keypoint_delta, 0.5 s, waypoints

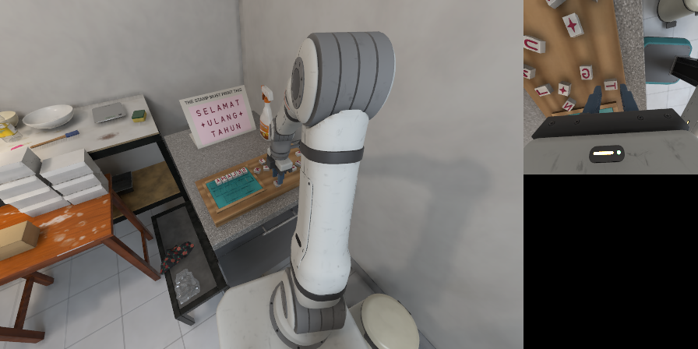R 64 557 520, 0 100 0, 41 0 -91, 34. Base. Head -17 46. Camera 637, 0 72 69, 100 0 0

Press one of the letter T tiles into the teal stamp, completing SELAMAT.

R499513500501500499502499500
